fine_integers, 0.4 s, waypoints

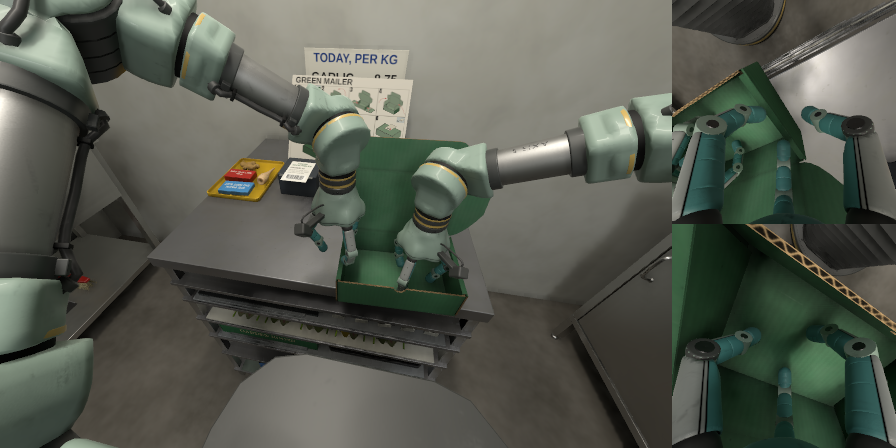R 458 -77 868, 0 1 -100, -6 100 1, 60, tips 0 -38 147, 34 17 147, -33 20 147. L 448 81 932, 2 -2 -100, -7 100 -2, 47, tips 0 31 147, 27 -16 145, -27 -16 146. Base. Head 11 41. Camera 102 17 1304, 74 15 -66, 20 -98 0
45824,-7666,86760,902,-31387,-135,6020,0,-3791,14665,3422,1672,14670,-3268,1998,14654,44798,8055,93196,-1077,31250,-321,4683,0,3122,14666,2741,-1574,14506,-2693,-1620,14577,0,0,0,1998,7219

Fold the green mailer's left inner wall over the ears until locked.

45705,-8056,85415,898,-31355,-4,6283,0,-3978,14660,3560,1027,14777,-3486,2222,14756,44797,8434,91732,-1121,31350,17,4801,0,3322,14666,2926,-1535,14852,-2886,-1480,14820,-2,-1,-2,1991,7221
